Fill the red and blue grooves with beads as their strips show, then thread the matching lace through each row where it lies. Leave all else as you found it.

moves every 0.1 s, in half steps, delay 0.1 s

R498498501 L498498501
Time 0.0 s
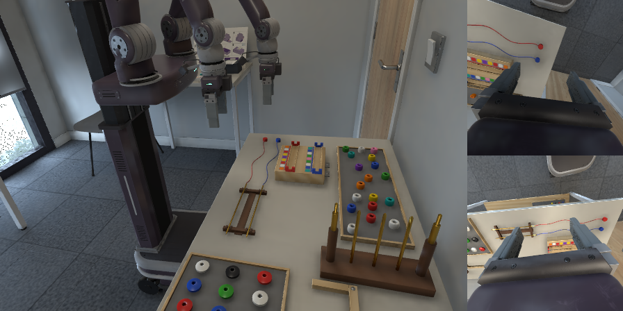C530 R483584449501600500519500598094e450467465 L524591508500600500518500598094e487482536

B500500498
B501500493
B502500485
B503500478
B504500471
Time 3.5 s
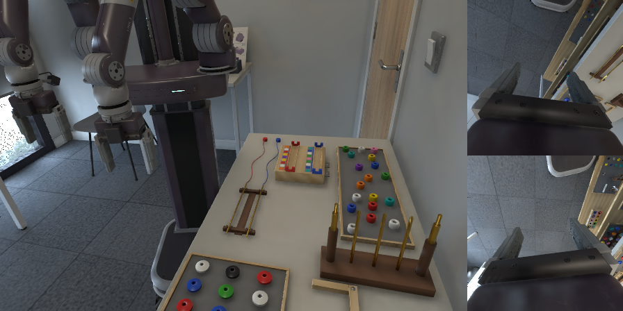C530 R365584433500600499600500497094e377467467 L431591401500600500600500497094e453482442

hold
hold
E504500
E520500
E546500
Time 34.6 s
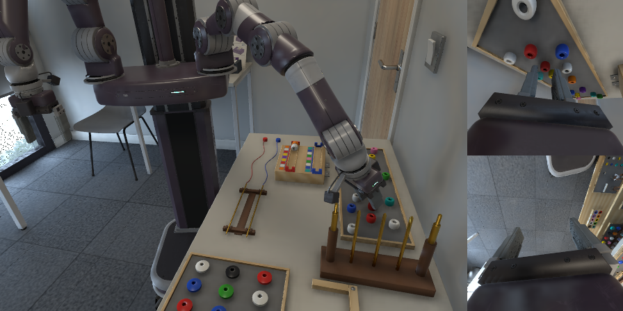C530 R366584433500600499600500497094e377466467 L576623395547586521459500591030e520533430

L502514503
hold
L499500503500502500488
hold
L499500503500500500500
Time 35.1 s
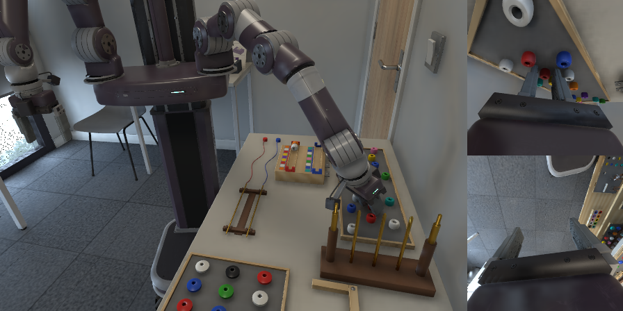C530 R366584433500600499600500497094e377466467 L577627395547586521459500591026e521536430

hold
L498498504
L497488507498498501500
L495476510498496504500
L487464522493488516500
L478462537486480527500
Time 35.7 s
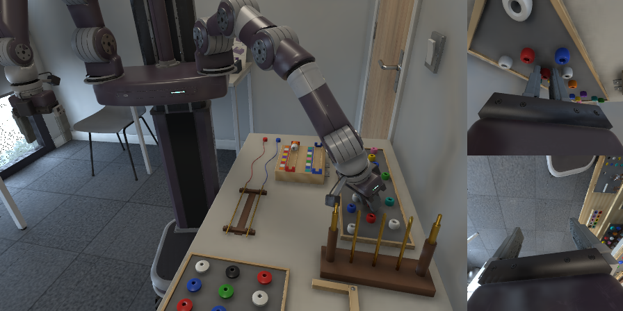C530 R366584433500600499600500497094e377466467 L576625396546587520458501591021e521533431

L469462553479472538500
L463462567473466544500
L456464575468464545500
L452470580468466540500
L450474584469470535500
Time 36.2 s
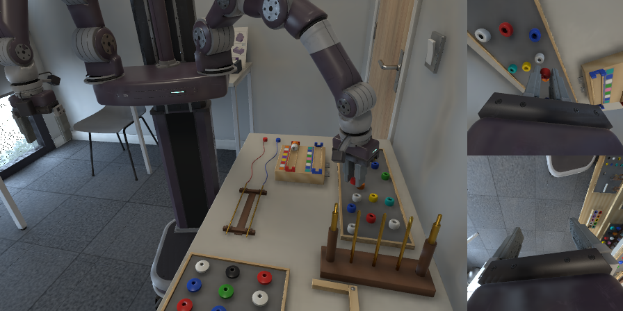C530 R366584433500600499600500497094e377466467 L568616411511599507436501577021e528511443

L451476585474474530500
L452480583475478524500
L453486577477482521500
L455488573480484517500
L459490571480484517500
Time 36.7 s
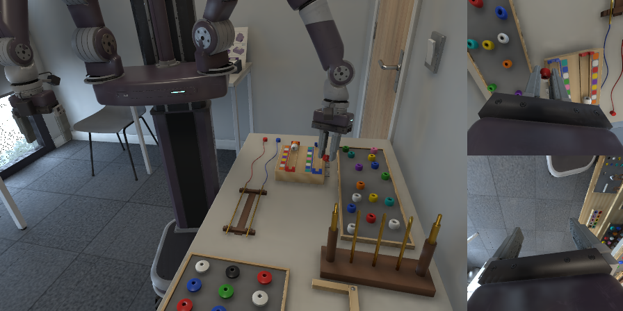C530 R366584433500600499600500497094e377466467 L556611432487597482420501560021e530497464

L458494570477482516500
L458496570475480517500
L460498569469476519500
L462502565460472519500
L469506553459472517500
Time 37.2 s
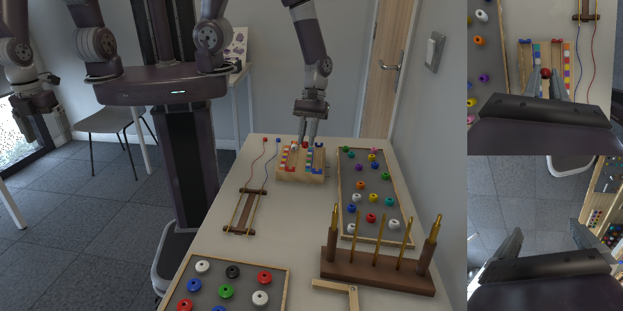C530 R366584433500600499600500497094e377466467 L545610451479587456410500544021e529497483

L478510537463474513500
Re499500498 L486520523479484508500e502546543
L493530511
L496532505500500500500
L498526504
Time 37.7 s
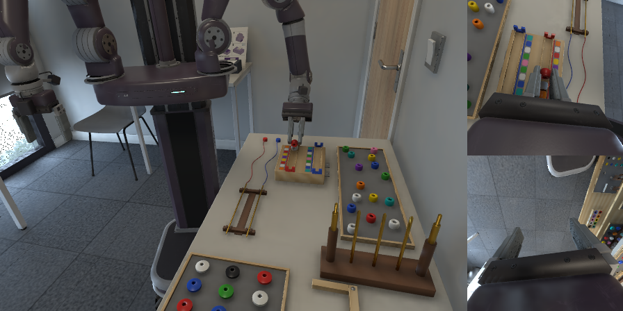C530 R366584433500600499600500497094e377466467 L540614461481570432404500527021e531508499

L499516503
L501508502
L500502504
L500500507
hold
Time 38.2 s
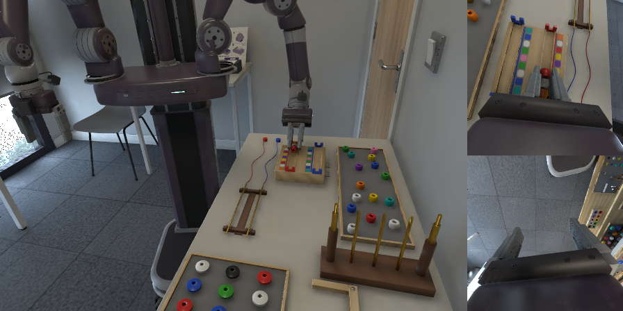C530 R366584433500600499600500497094e377466466 L540619461481571432404500527021e532512500

L500500504
hold
hold
hold
L501500502500500500510
L501500502500500500509
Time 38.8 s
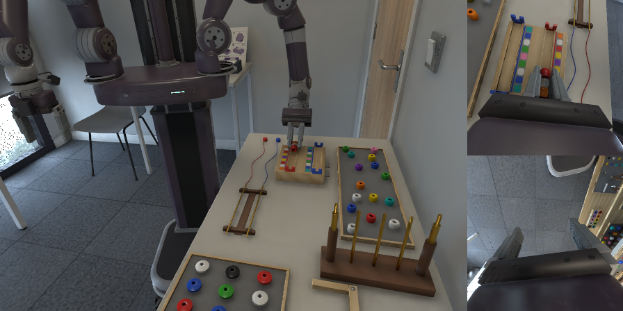C530 R365584433500600499600500497094e377466466 L540619462481570432404500527021e533512500

hold
L498498501
L499490498502500499500
L502478499
L508468498512504497500
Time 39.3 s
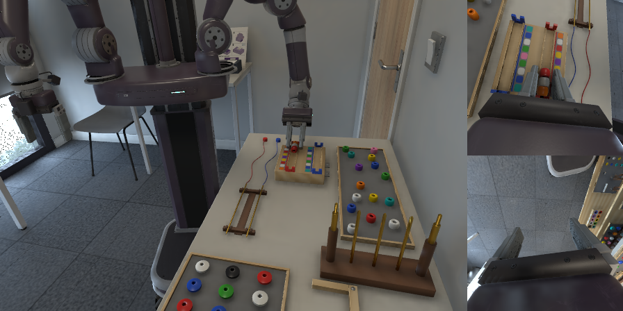C530 R366584433500600499600500497094e377466466 L540618462481571432404500527030e532511500

L517462497532508490500
L529462494543512486500
L543466490545514485500
L556470488540512485500
L559478486532508488500
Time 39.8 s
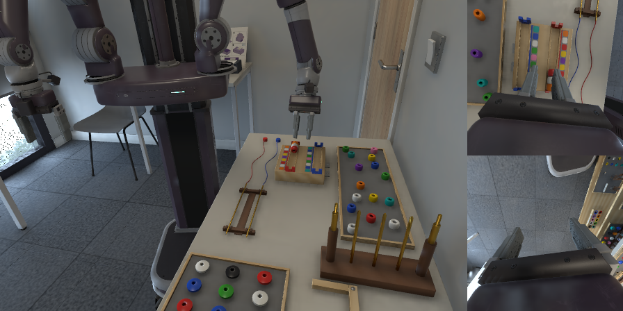C530 R365584433500600499600500497094e377466466 L547609461484588456406500535030e528495490

L560486487526508489500
L560490487524508490500
L563494488523506488500
L567498488523506488500
L571502486525506487500
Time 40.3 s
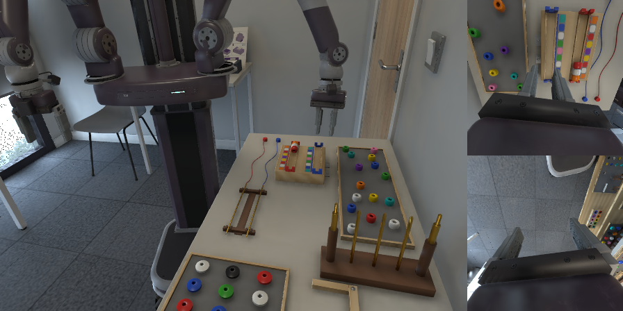C530 R366584433500600499600500497094e377466466 L564606457492598482409500542030e532491479

L573506486530508484500
L573512486534510482500
L572516487536512478500
L567520490539512476500
L563522492544512472500
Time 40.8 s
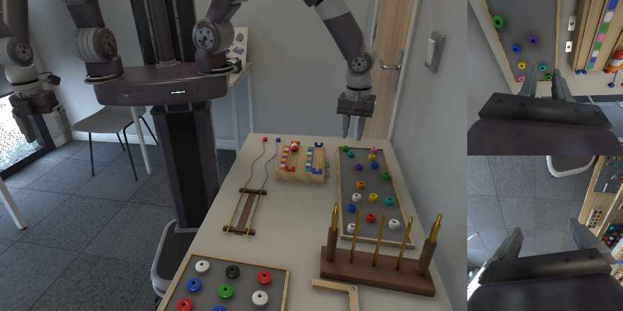C530 R366584433500600499600500497094e377466467 L584608453505599510413500550030e539500467

L554526496543514470500
L543528498536512474500
L528526500524508481500
L514522503513504490500
L503516505
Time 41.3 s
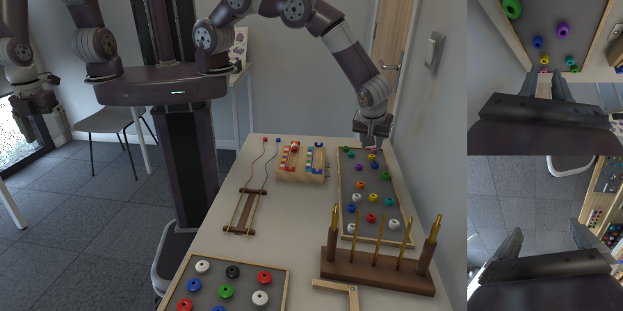C530 R366584433500600499600500497094e377466467 L598615451529587540419500558030e540517455

L499508505
L499502505
hold
hold
hold
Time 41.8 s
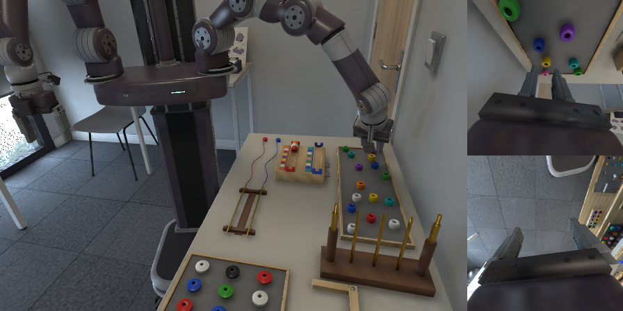C530 R366584433500600499600500497094e377466466 L598618451530586542419500559030e540520454

hold
hold
L497496502
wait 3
L499514505
L501528509
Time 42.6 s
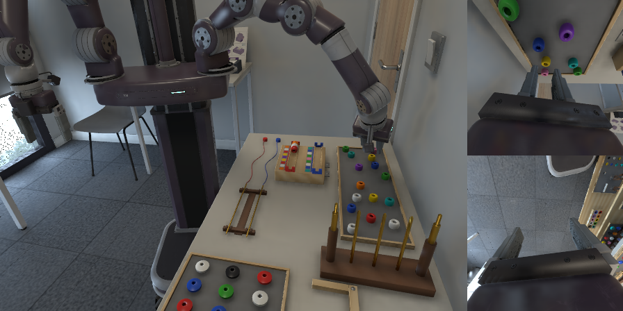C530 R366584433500600499600500497094e377466466 L598618451530586542419500559030e540520454

L503532510
L505530509
L502524508
L500514504
L499504503
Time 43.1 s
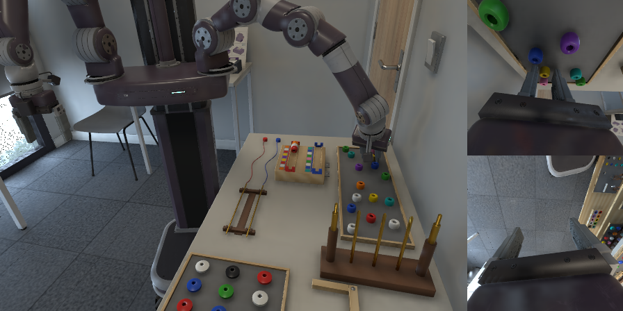C530 R366584433500600499600500497094e377466466 L600627453530586542419500559030e542527455

L498500504499500498488
hold
hold
hold
L498496501498500501500
L494484501495498503500
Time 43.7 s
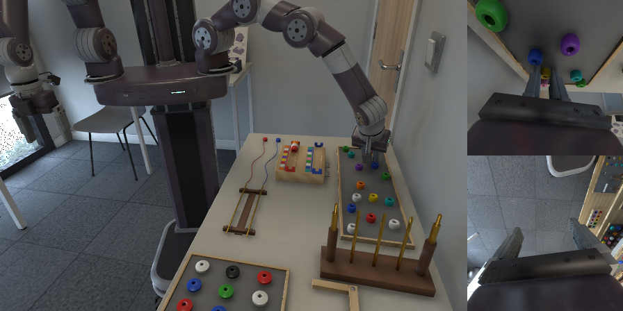C530 R366584433500600499600500497094e377466466 L599627454531586542419500559021e542527455

L487470501489496509500
L473462502477492516500
L460462503465488523500
L445462505458488527500
L433462505455486527500
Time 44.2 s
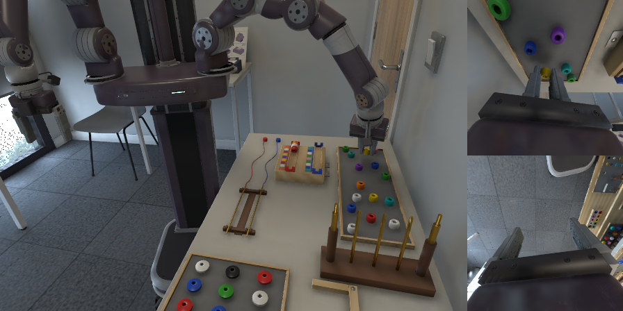C530 R366584433500600499600500497094e377466466 L594620454518594528416500554021e543515460

L423466504457486526500
L417470505462488523500
L414474505465490519500
L414478505468490517500
L416482504472492515500
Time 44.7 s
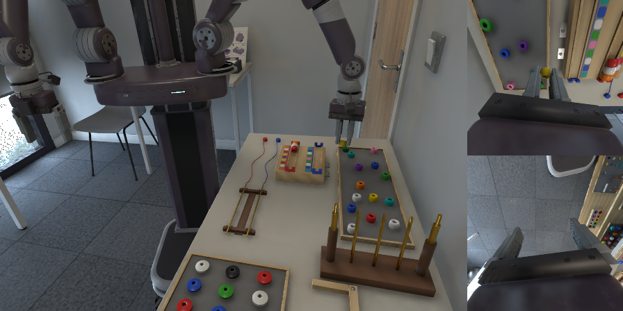C530 R366584433500600499600500497094e377466466 L574612455497600493410501544021e539498473

L418486503473492514500
L421490505473492514500
L424494506470492513500
L423498504464492514500
L425500503459490517500
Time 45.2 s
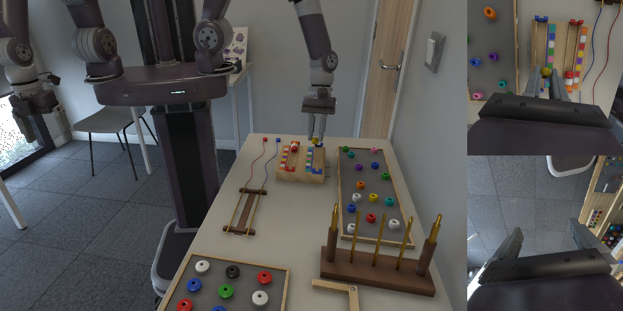C530 R366584433500600499600500497094e377466466 L553610456487594467407501537021e531493482

L441504503455488518500
L459508501454488516500
Re499500498 L475520501467490511500e508556540
L485530502484494505500
L490530503
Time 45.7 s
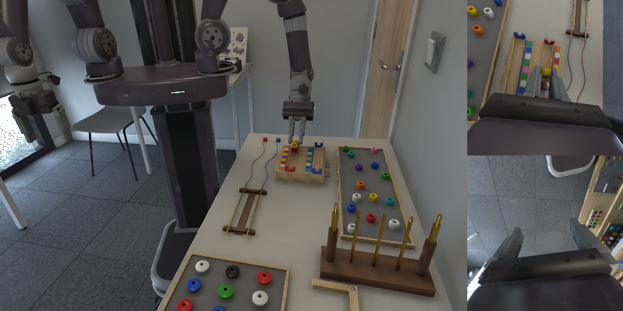C530 R366584433500600499600500497094e376466466 L539612457481572434404500527021e531504495

L497526502
L498518501500500500500
L499508503
L501502506
L501500506
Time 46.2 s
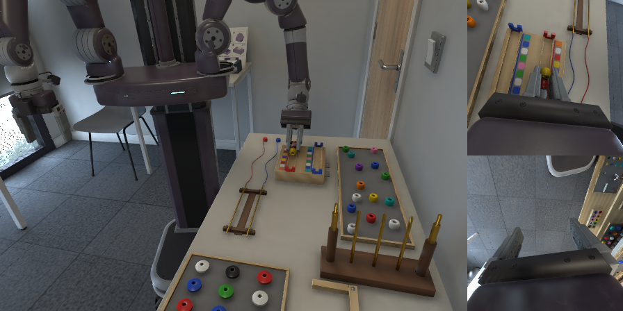C530 R366584433500600499600500497094e377466466 L538618457481570432404500527021e533511497

L500500504
L500500504
hold
hold
hold
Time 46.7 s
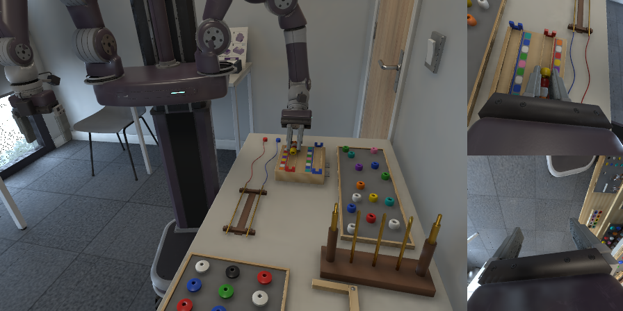C530 R365584433500600499600500497094e376466466 L539619458481570432404500527021e533511497

L499498503500500500509
hold
hold
hold
L500492500502500499500
L502478499
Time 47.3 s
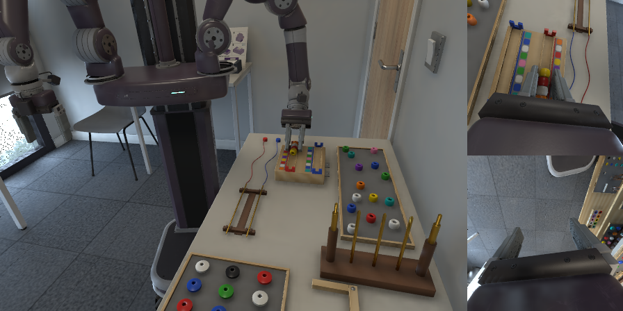C530 R366584433500600499600500497094e377466466 L539619458481570432404500527030e533511497

L507466496513504495500
L512462493532510490500
L522462487544514488500
L535464481547514486500
L543470479542512484500
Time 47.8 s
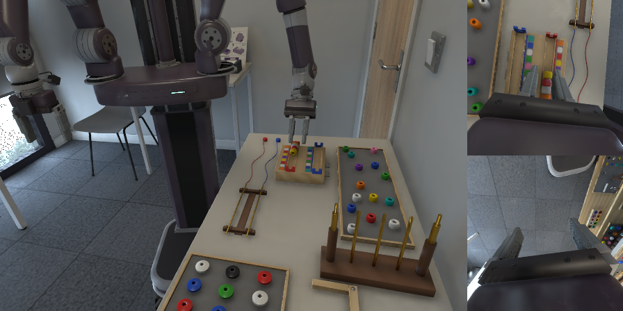C530 R366584433500600499600500497094e377466466 L542611457482584449405500532030e528497489

L546478479531510486500
L546486479526508489500
L544492480523506491500
L548494478520504490500
L551498476520506490500
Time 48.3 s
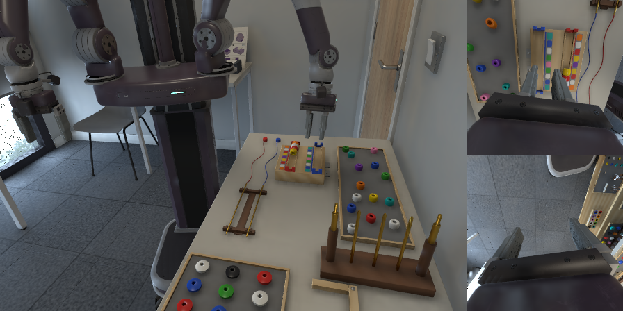C530 R366584433500600499600500497094e377466466 L554605451490597478409500541030e529489476

L555502474523506488500
L557508475526506485500
L556512476529508483500
L554516477535512481500
L551520481540512478500
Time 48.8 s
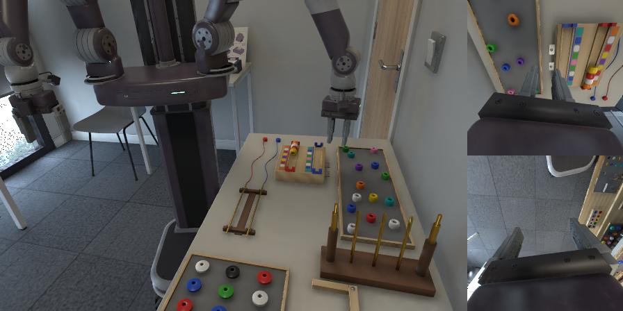C530 R366584433500600499600500497094e376466466 L569607444501600501411500547030e534493463

L549526485545514471500
L541526487544514469500
L530524491539512472500
L520524498527508479500
L509522504513504490500
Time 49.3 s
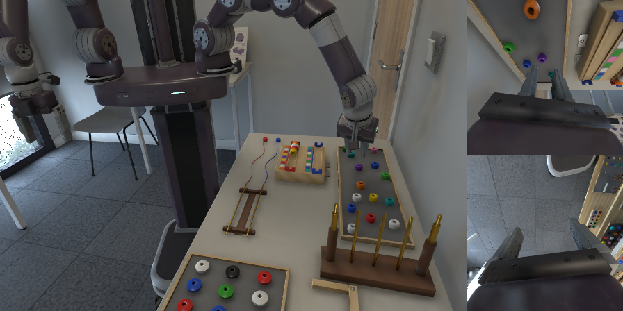C530 R366584433500600499600500497094e377466466 L582614439525589537418500557030e533510447

L502516508504502495500
L501508506
hold
L497498502
hold
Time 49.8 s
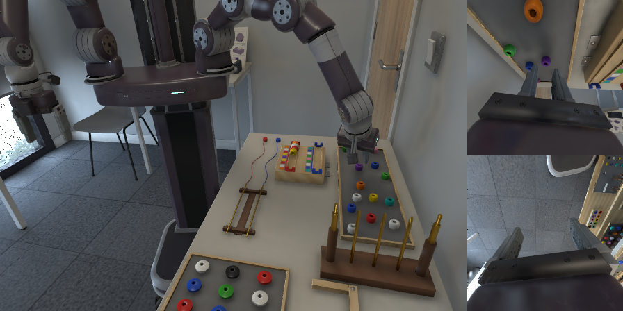C530 R366584433500600499600500497094e377466466 L584618439531586542419501558030e533516445

hold
hold
L501514506
L502530508
L503534510
